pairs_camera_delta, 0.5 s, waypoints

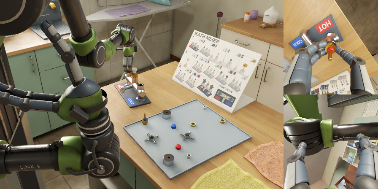R -192 -52 465, -72 -56 -41, -69 64 33, 126, tips 0 -75 146, 12 74 147, -12 74 147. L -65 -136 1530, 0 86 51, 19 -50 84, 18, tips 0 18 145, 12 -18 146, -12 -15 146. Base. Camera 1666, 0 -85 -53

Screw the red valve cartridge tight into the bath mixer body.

R: position x=+0 y=+0 z=+0 rotation rx=+0.1 ry=+0.0 rz=+0.0 index index_x=+0 index_y=+0 index_z=+0 middle middle_x=+0 middle_y=+0 middle_z=+0 | L: position x=-1 y=-1 z=-1 rotation rx=+0.0 ry=-4.3 rz=-2.6 grip=+6 thumb thumb_x=+0 thumb_y=+3 thumb_z=+0 index index_x=+0 index_y=-4 index_z=+0 middle middle_x=+0 middle_y=-4 middle_z=+0 | base forward=+0 left=-1 turn_left=+0.0
